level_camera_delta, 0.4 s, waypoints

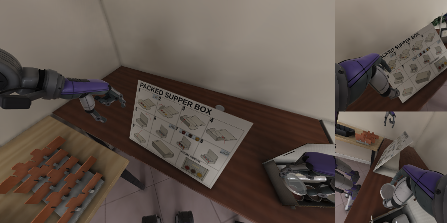R 377 382 51, -17 97 -19, -77 -1 64, 32, tips 16 14 124, 15 79 125, 6 45 64, -10 43 57. L -174 273 231, 20 98 -4, -65 11 -76, 38, tips 15 -10 124, 15 -83 125, 6 -43 74, -10 -40 66. Base. Head -5 50. Camera 1329, 0 77 64, 100 0 0

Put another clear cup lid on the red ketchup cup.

R571544485498508502485t499507500i501493499m500499500r500500500 L500500501500500500500t500500500i500500500m500500500r500500499 B500500500
